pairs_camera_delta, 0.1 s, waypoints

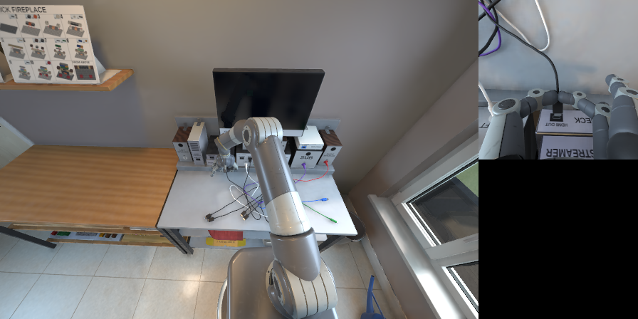R -84 77 1073, -1 60 80, -100 -3 1, 0, tips 0 -12 158, 30 96 176, 0 9 161, -30 95 176. Base. Camera 920, 0 -68 -74

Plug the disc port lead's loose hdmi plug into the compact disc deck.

position x=+2 y=-6 z=+8 rotation rx=-2.9 ry=+0.4 rz=-0.3 thumb thumb_x=+0 thumb_y=+11 thumb_z=-7 index index_x=+0 index_y=-1 index_z=+0 middle middle_x=+0 middle_y=-18 middle_z=-12 ring ring_x=+0 ring_y=+0 ring_z=+0
